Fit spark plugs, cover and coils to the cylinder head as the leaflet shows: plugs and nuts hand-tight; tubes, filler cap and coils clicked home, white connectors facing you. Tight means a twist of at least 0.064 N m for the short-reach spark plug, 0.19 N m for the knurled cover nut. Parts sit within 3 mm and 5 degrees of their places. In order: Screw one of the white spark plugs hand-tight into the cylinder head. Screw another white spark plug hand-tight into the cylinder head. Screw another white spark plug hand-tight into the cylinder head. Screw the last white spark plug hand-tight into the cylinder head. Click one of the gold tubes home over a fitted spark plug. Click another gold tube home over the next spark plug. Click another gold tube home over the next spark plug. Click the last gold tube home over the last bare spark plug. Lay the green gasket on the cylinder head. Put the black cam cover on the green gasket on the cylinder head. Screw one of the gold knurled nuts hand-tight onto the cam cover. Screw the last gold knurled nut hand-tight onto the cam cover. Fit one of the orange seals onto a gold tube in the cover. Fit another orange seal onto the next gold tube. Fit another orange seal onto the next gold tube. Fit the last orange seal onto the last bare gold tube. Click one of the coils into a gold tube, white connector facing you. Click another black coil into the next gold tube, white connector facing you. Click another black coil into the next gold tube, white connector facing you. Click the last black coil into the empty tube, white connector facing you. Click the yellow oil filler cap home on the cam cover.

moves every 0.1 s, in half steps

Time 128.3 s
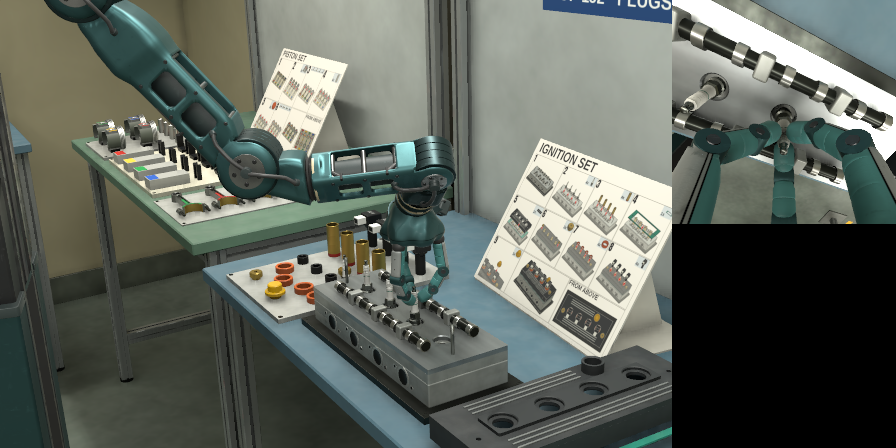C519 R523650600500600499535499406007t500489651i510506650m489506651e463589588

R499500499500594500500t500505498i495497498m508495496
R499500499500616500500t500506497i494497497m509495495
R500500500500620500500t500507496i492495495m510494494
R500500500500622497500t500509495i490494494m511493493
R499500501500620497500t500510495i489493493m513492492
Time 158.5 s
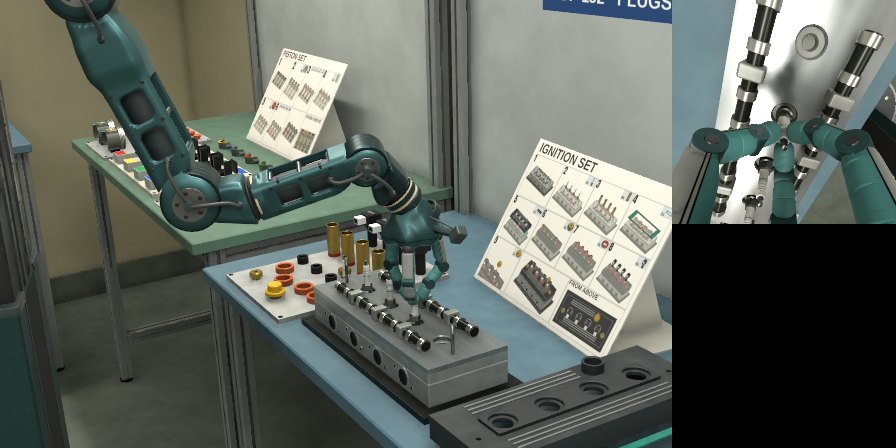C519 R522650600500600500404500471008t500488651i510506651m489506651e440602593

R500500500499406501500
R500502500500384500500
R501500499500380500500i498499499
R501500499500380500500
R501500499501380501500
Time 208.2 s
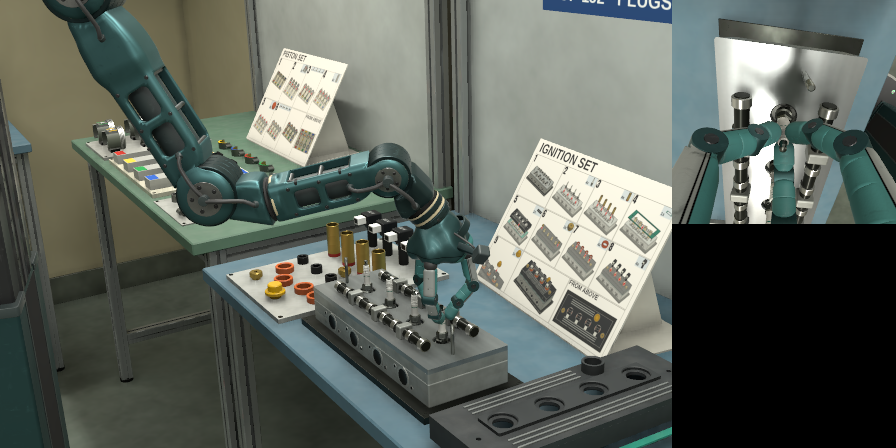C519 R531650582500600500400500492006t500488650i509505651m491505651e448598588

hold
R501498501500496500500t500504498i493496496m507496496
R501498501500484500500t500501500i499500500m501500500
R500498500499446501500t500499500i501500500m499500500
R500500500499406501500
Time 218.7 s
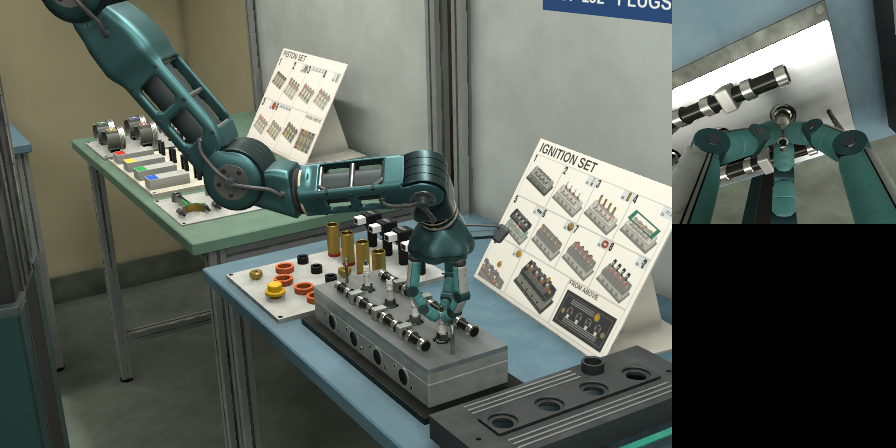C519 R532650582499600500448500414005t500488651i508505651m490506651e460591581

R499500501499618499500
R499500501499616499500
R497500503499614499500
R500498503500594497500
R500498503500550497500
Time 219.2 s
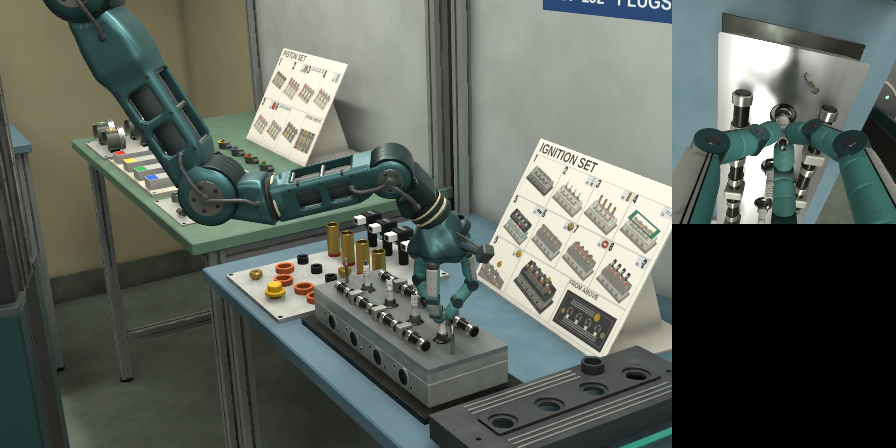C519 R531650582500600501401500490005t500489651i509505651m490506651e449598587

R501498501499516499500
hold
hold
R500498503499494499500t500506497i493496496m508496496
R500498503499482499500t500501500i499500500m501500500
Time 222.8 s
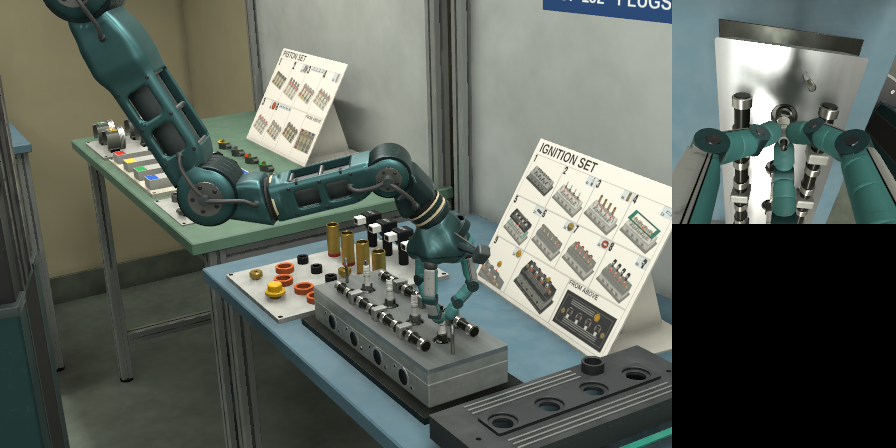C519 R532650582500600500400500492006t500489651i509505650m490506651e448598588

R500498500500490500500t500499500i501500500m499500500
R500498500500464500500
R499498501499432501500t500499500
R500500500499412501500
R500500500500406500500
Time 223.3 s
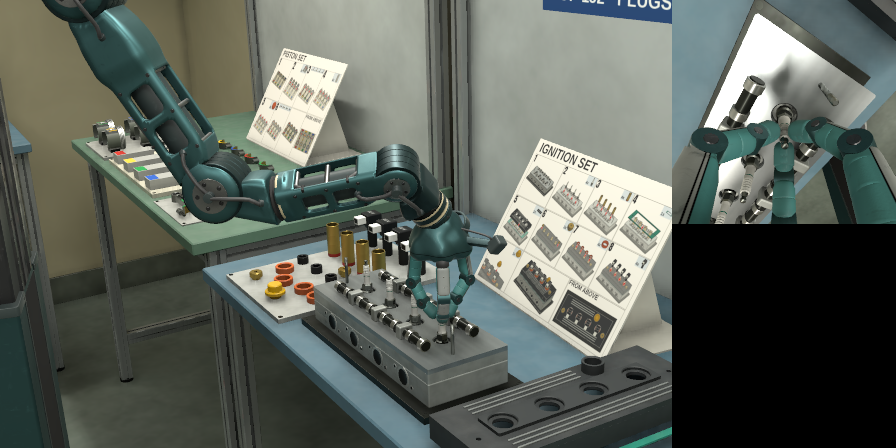C519 R532650583500600499417499444009t500487651i511507651m489506651e451597585

R500500500501404501500
R500500500501404501500t500498501i502501501m498501501
R500500500501432499500t500499501i499500500m501500500
R500500500501472499500t500510495i487492492m514492492
R499500499500498500500t500520488i475485482m526485481
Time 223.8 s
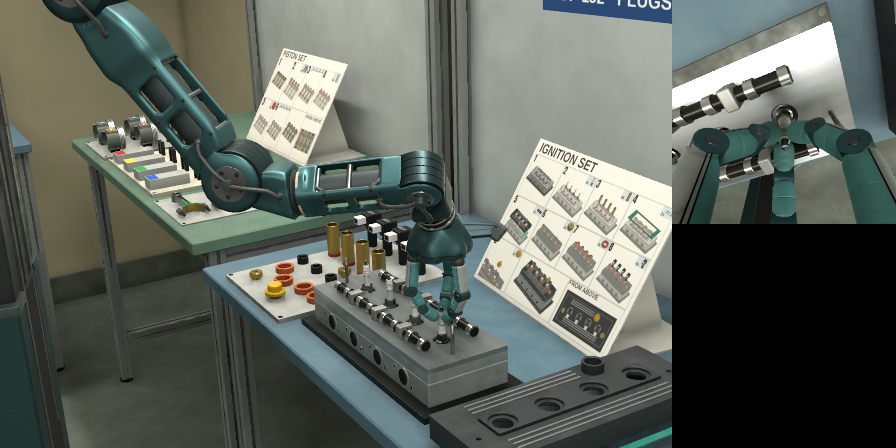C519 R531650583501600500459500409006t500489650i510506650m490506651e459591581

R500500500499508501500t500522486i472484477m529483476
R500498500500526500500t500518489i475486481m525485480
R500498500500552500500t500519489i475485480m526485479
R500498500500568500500t500520487i472484477m528484476
R500498500500572500500
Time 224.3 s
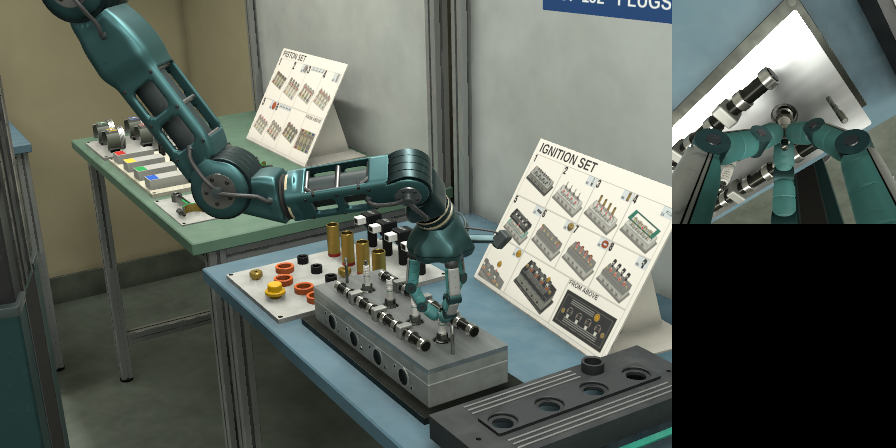C519 R532650583500600500428500430004t500490650i509505650m491505651e455594583

R500498500500572500500
R500498500499572499500
R499498499499572499500
R500498500499572499500t500518488i475486480m526485479
R500498500501550499500t500509495i488493492m513493492
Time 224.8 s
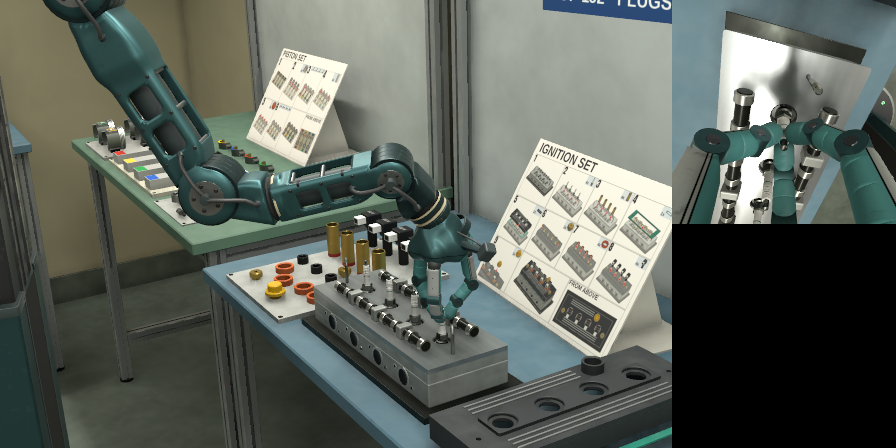C519 R532650582500600500401500486004t500490650i509505650m491505651e449598587

R499498501501516499500t500501500i501500500m501500500
Rt500499500m499500500
R500500500t500499500i501501500m499501500
Rt500498499i501501499m499501499
Rt500497499i503502499m497501499
Rt500493501i506503501m494504500
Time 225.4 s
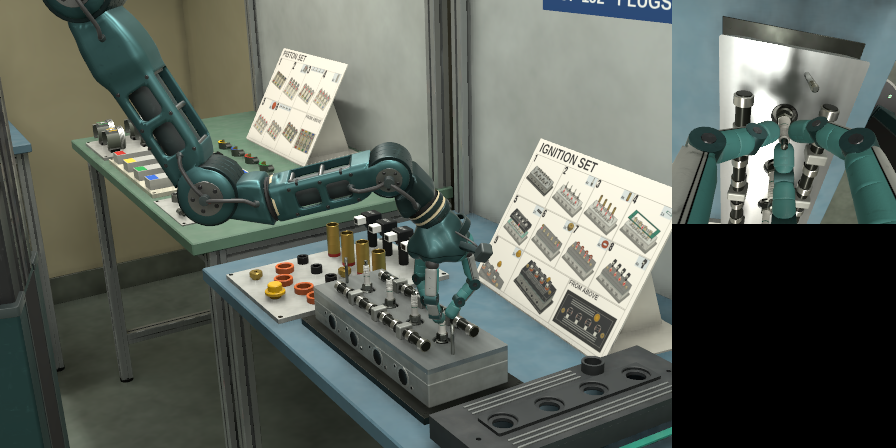C519 R532650583500600500401500488011t500486650i512507650m488507651e449598588

Rm494503501
R500498500t500495502i504502502
R499478501m498501501
R499456504500498500500
R493450531499484501500i501501501
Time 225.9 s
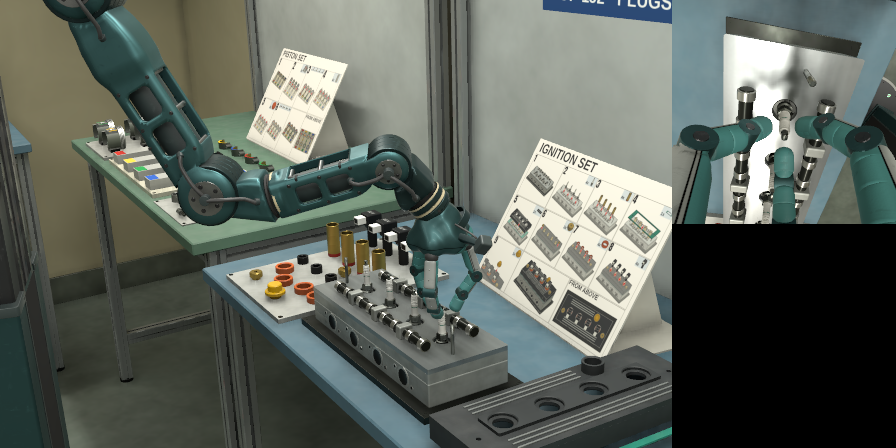C519 R531646583500600500401500487024t500479652i517510652m482510652e449598588

R484456567499468501500t500497500i503502500m497502500
R477470598500464503500t500492500i507504500m493504500
R473484617501466501500
R469500624501468501500
R466510624501470501500
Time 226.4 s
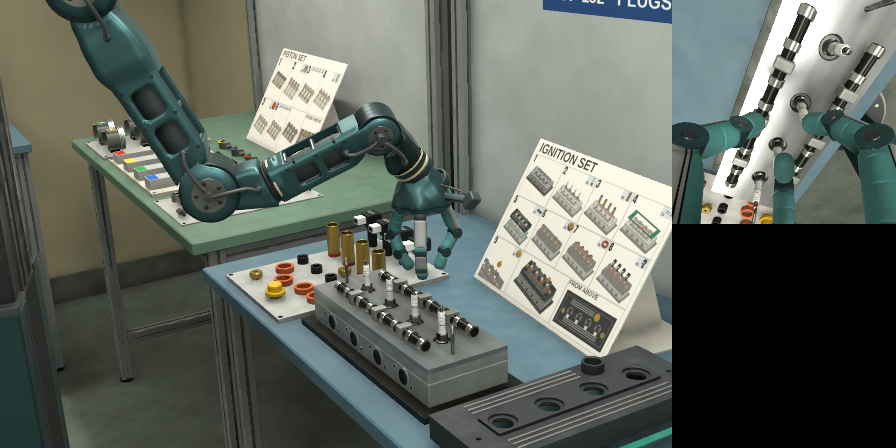C519 R526639608500600500408499460039t500472652i524514652m476514652e447599595

R466514624501470501500
R466516622501472501500
R465516620501472501500
R463516622503472500500
R462516623503470500500
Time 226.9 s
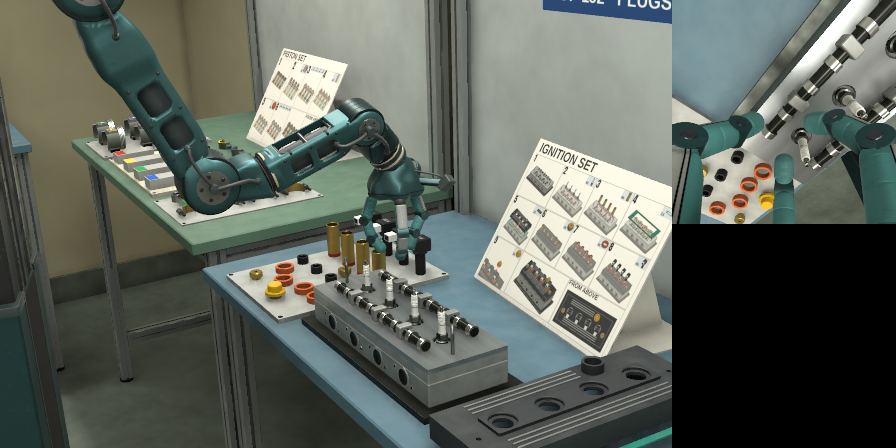C519 R517643640499600499422499437040t500471652i524514652m475514652e444599605

R463514622501470499500
R463514622501472499500
R462514620503472500500
R461514622503470500500
R461514622503470500500
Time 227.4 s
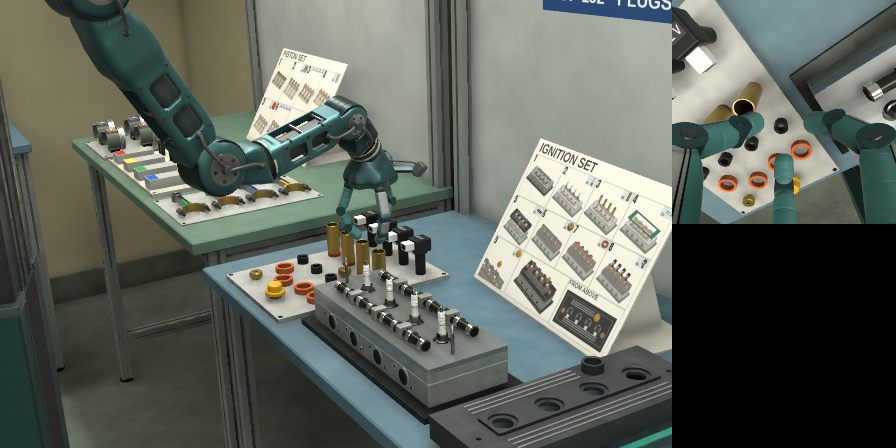C519 R508647672499600500441499419040t500471652i525514652m475514652e445596618

R460514616501470499500
R463514607501470499500
R470512585501474499500
R482510554500480500500
R492506526501488501500
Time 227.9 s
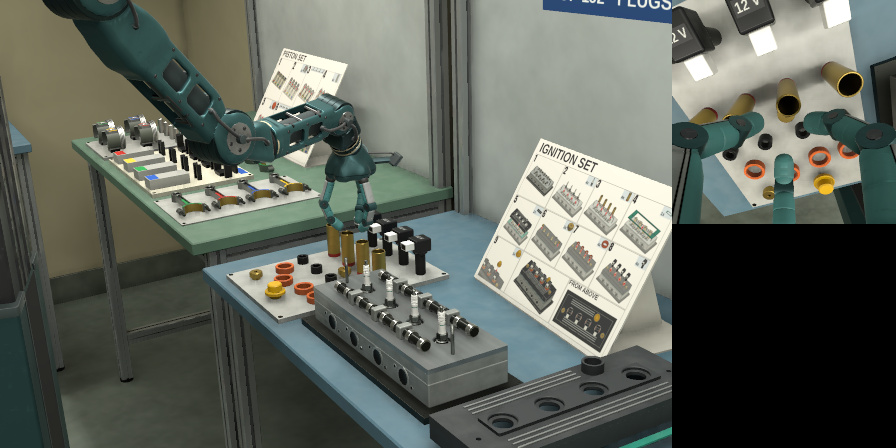C519 R499651696500600499462499407040t500471652i525514652m475514652e448587632

hold
hold
R500500497501500499500
hold
R500500500
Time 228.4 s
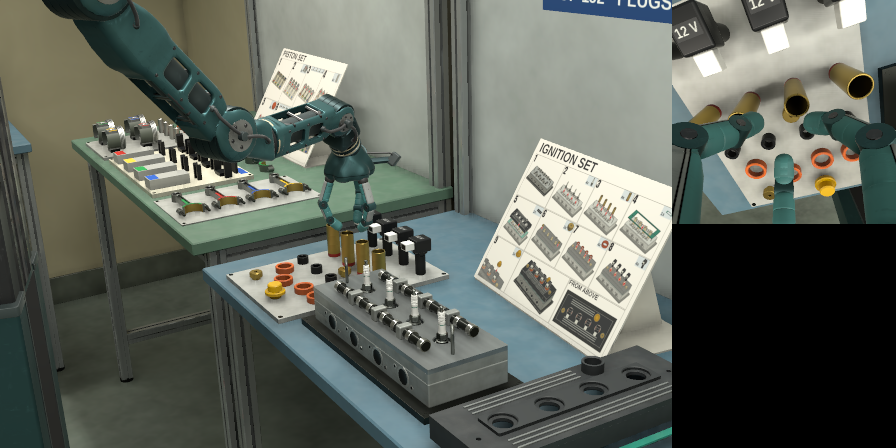C519 R499651697500600500465500406040t500471652i525514652m475514652e448587632

B500500501
B505500509
B514500526
R500500503 B524501544
B530502556
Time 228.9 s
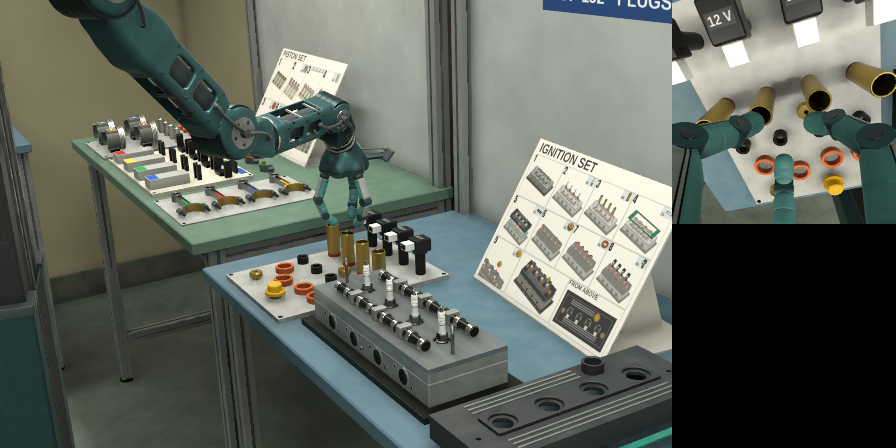C519 R496650705500600500471501404040t500471652i525514652m475514652e450587637

B531502558
B528501552
B521501538
B511500520
hold
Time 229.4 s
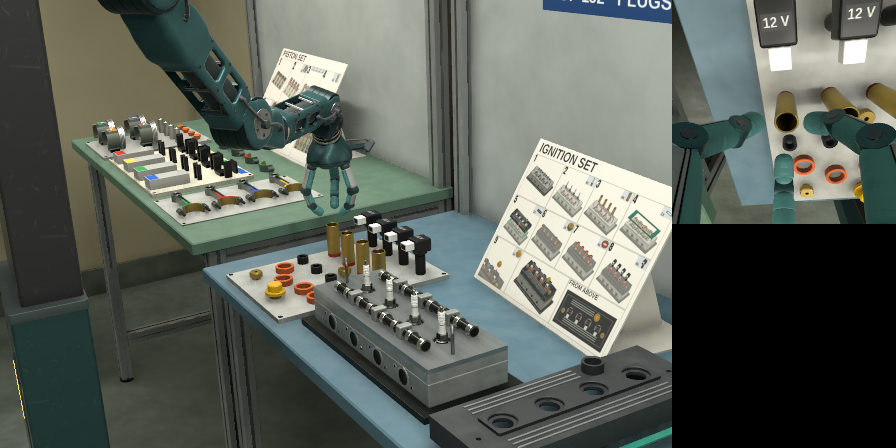C519 R489652724500600500487500401040t500471652i525514652m475514652e454587649

R498496493
hold
hold
hold
hold
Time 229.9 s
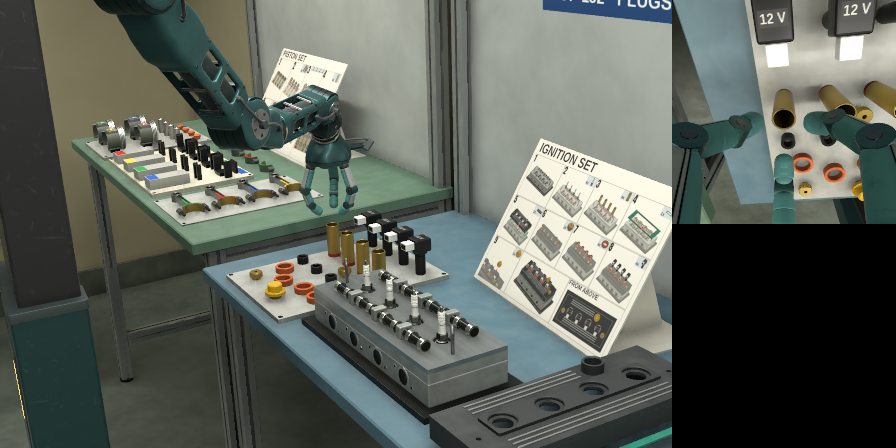C519 R489651723500600500486500401040t500471652i525514652m475514652e454587649

hold
hold
hold
hold
R500514500
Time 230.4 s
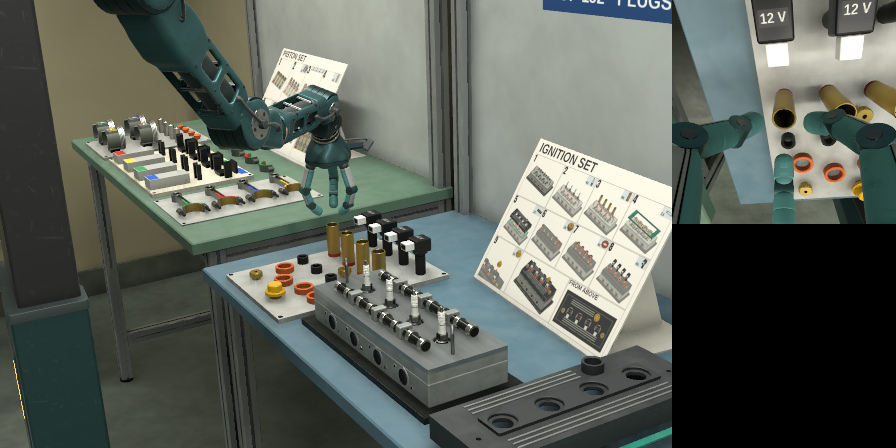C519 R489651723500600500486500401040t500471652i525514652m475514652e454587649

R500528500
R499538499
R500540500t500502500i498499500m502499500
R500538500t500504500i496498500m504498500
R500530500t500504500
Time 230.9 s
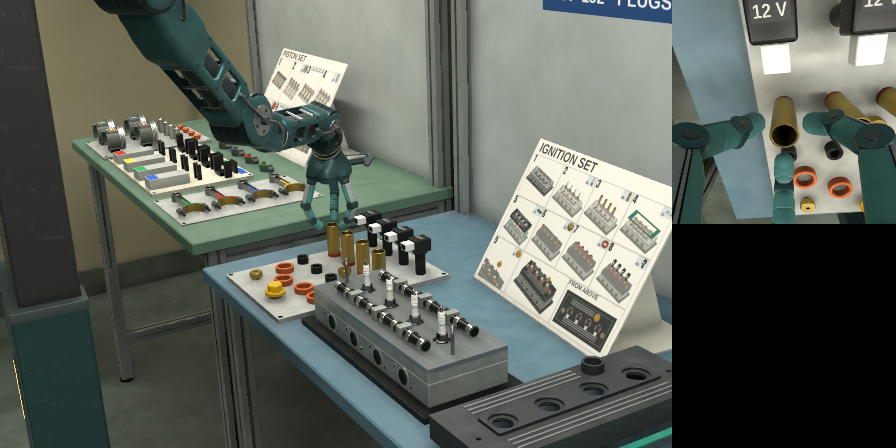C519 R489660723500600500486500401037t500473652i523513652m477513652e455585650

R501516499t500504500i496498500m504498500
Rt500504500i496498500m504498500
R500500500t500504500i496498500m504498500
Rt500504500i496498500m504498500
Rt500504500i496498500m504498500
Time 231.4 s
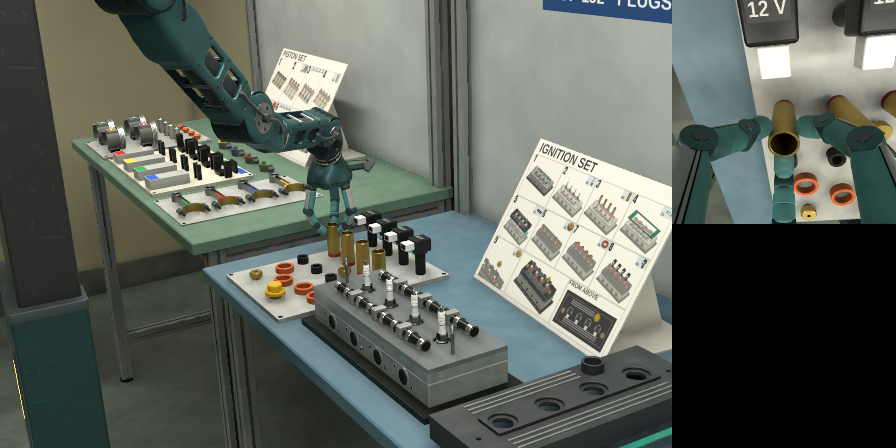C519 R489662723500600500486500401025t500480652i518510653m482510653e455585651

Rt500501500i499499500m501499500
R500496500t500508496i489494494m511494494
R500478500t500515492i479488487m521488487
R501452496t500520489i474485482m526485482
R506424479501504501500m525486483
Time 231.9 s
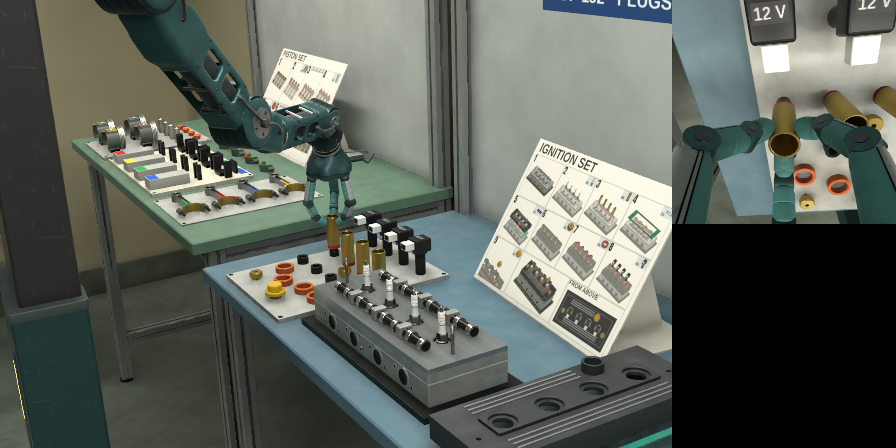C519 R489656723500600500486500401021t500482651i516509652m483510651e454587649

R510408454501508501500m525486484
R517414423500510500500i475486484
R523430399499510501500
R527452383497510503500
R527466377499510501500
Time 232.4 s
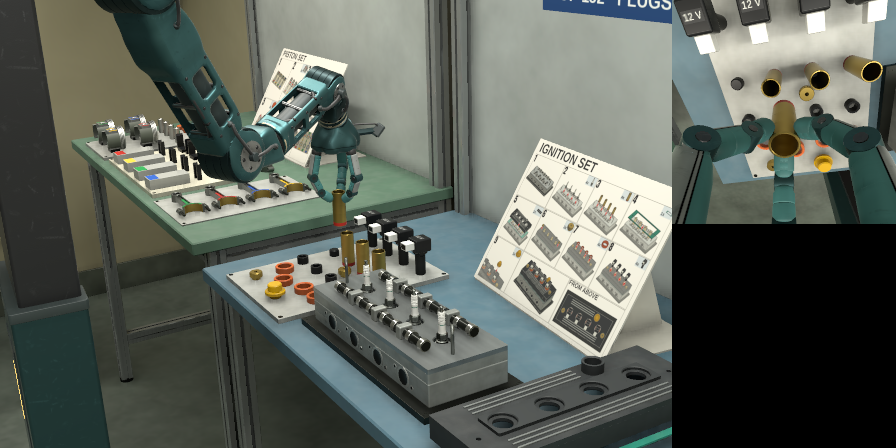C519 R494637700499600501478501403020t500482651i516509652m483510651e451597634

R525476373497512500500
R525478373497512500500
R525480373497512500500
R524480372497512500500
R524480372497512500500
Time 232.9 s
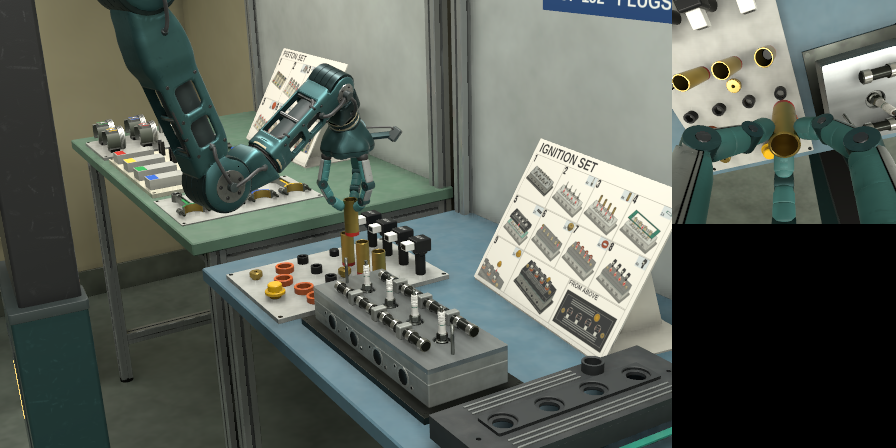C519 R500632667500600501467501406020t500482651i516509652m483510651e446603616

R524480372497512500500
R524482375497512500500
R521484380497512500500
R516490403499512501500
R512496432499510501500
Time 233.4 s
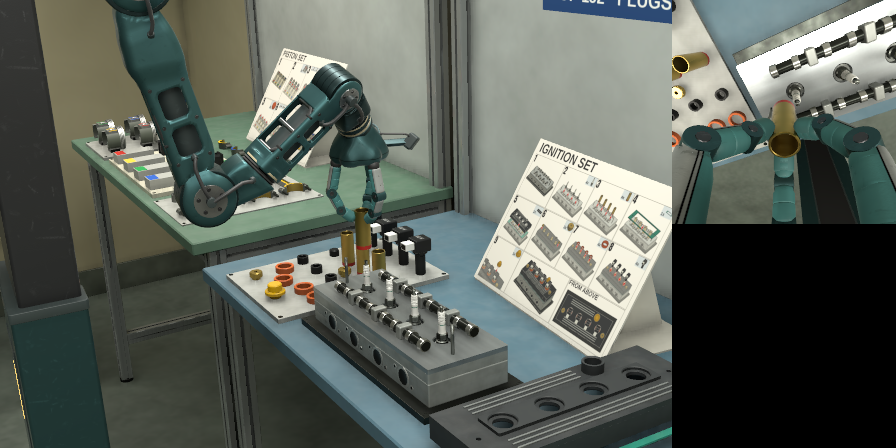C519 R504628638500600501457501410020t500482651i516509652m483510651e443605606

R506500464
hold
hold
R500500500
R500502500
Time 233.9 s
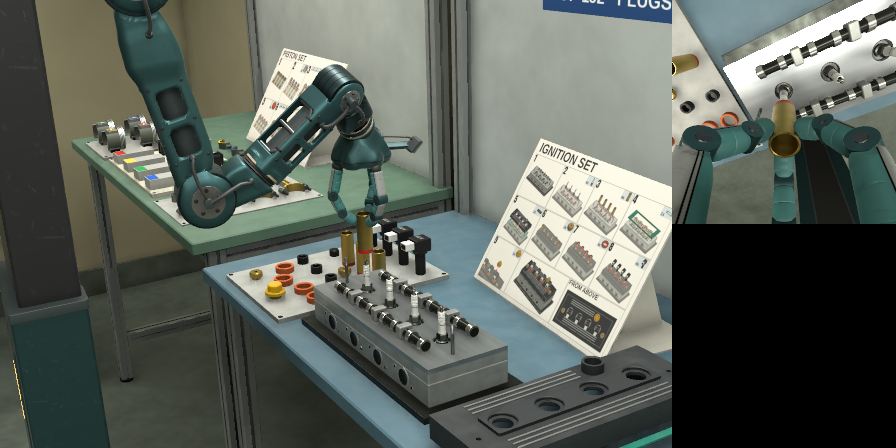C519 R505628635500600500456500410020t500482651i516509652m483510651e443605605

R501514501
R501528501497502500500
R501546501
R500558503
R499562501
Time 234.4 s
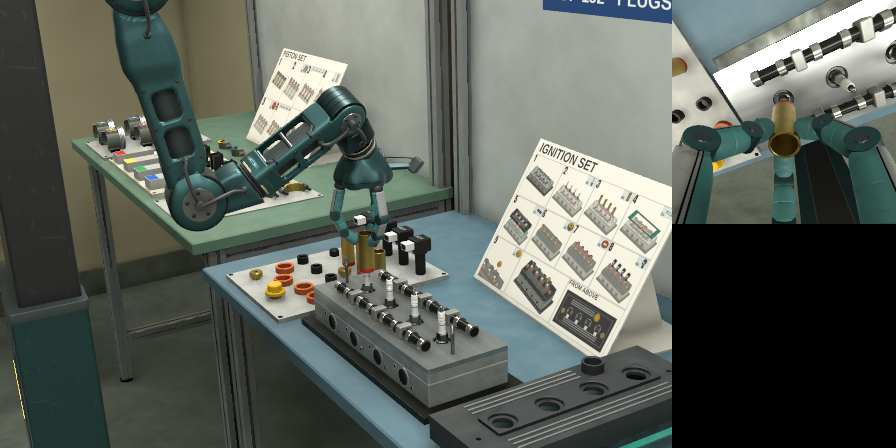C519 R505638635499600499455499411020t500482651i516509652m483510651e439606604

R500558500
R501544499
R500530500t500518491i474487484m525487484
R500520500i474487484m525487484
R500518500i474487484m525487484
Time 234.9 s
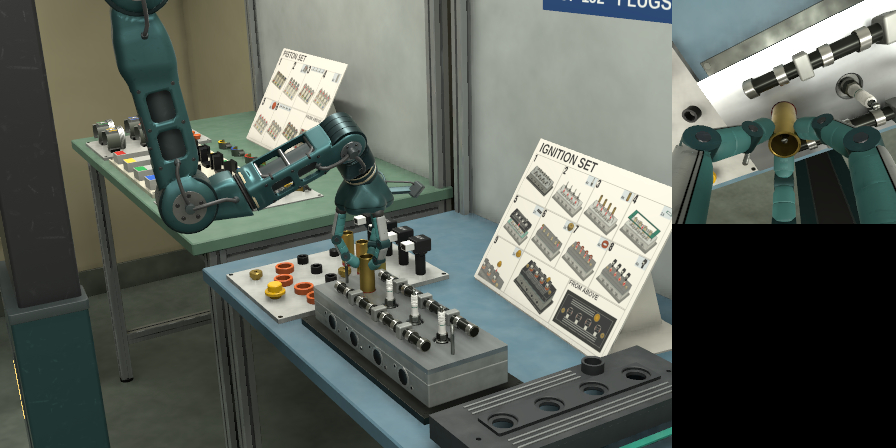C519 R505648635500600499455499411020t500482651i516509652m483510651e435606603

R500512500i474487484m525487484
Ri474487484m525487485
Ri474487484m526487484
Ri474487484m526487484
Ri474487484m526487484
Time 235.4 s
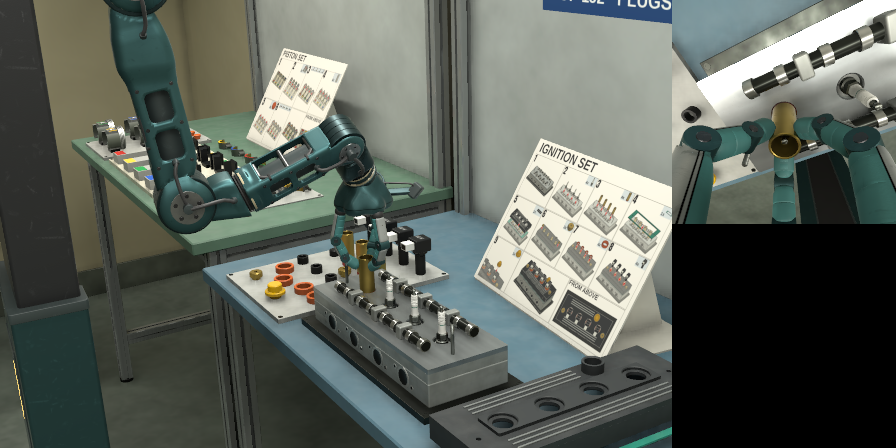C519 R505648635500600499455499411020t500483651i516509652m483510651e435606603

R501500499i474487484m526487484
R503494500i474487484m526487484
R503494500i474487484m526487484
Ri474487484m526487484
Ri474487484m526487484
